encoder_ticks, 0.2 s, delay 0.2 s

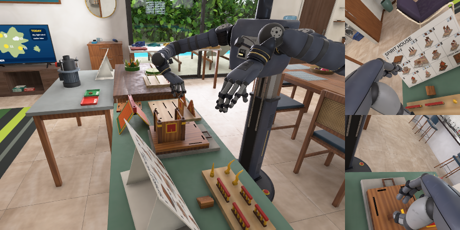R joints 63 50 -73 97 112 -78 -78, 441 -170 226, -3 5 -100, -47 88 5, 22, tips 15 28 124, 24 65 125, 6 66 125, -10 40 66, -21 39 59. L joints 73 67 -60 111 64 -78 42, 550 320 383, 0 0 -100, -100 0 0, 96, tips 15 12 123, 21 -106 124, 4 -106 125, -13 -107 122, -28 -104 102. Torso joints 766. Base. Camera 1028 725 632, -47 -76 -44, -85 52 1
2769,2622,1220,3154,3324,1155,1155,22,15,28,124,24,65,125,6,66,125,-10,40,66,-21,39,59,2878,2809,1369,3315,2782,1160,2522,96,15,12,123,21,-106,124,4,-106,125,-13,-107,122,-28,-104,102,766,0,0,2048

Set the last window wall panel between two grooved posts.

2756,2692,1202,3197,3341,1037,959,22,15,28,124,24,65,125,6,66,125,-10,40,65,-22,39,59,2878,2809,1370,3315,2782,1159,2522,96,15,12,123,21,-106,124,4,-106,125,-13,-107,122,-28,-104,102,765,0,0,2048
